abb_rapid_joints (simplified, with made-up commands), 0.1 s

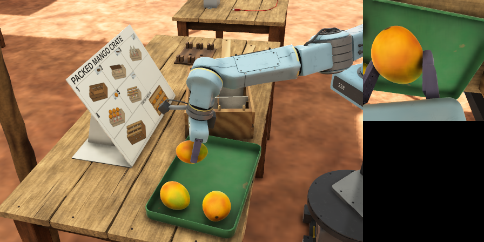R joints -28 83 -74 43 47 87 161, 795 104 90, 19 -7 -98, -33 -94 0, 64. Torso joints 529. Camera 1093 902 708, -27 -80 -54, -94 35 -4
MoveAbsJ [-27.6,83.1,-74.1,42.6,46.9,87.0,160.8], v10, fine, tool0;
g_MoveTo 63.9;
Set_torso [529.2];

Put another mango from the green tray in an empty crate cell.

MoveAbsJ [-29.3,75.6,-69.4,54.6,43.3,86.3,139.6], v500, fine, tool0;
g_MoveTo 62.9;
Set_torso [530.1];
